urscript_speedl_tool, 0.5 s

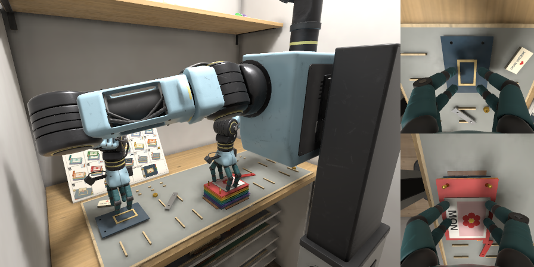R 89 422 753, 0 100 1, -58 0 81, 61, tips 19 -38 131, 19 39 131, -19 39 131, -19 -38 131. L -267 427 621, 0 100 0, -58 0 82, 36, tips 18 26 131, 19 -26 131, -19 -26 131, -19 26 131. Base. Camera 501, 0 29 96, 100 1 0

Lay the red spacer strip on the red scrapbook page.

speedl(in_tool([-0.025, 0.008, -0.028, 0.00, 0.00, 0.02]), a=5) # right
rq_move(85) # right
set_thumb([-0.001, -0.009, 0.000]) # right
set_index([0.000, 0.015, 0.000]) # right
set_middle([0.000, 0.013, 0.000]) # right
set_ring([0.000, -0.015, 0.000]) # right
speedl(in_tool([0.000, 0.000, 0.000, 0.00, 0.00, 0.00]), a=5) # left
rq_move(172) # left
set_thumb([0.000, 0.000, 0.000]) # left
set_index([0.000, 0.000, 0.000]) # left
set_middle([0.000, 0.000, 0.000]) # left
set_ring([0.000, 0.000, 0.000]) # left
set_base([0.000, 0.000, 0.000])
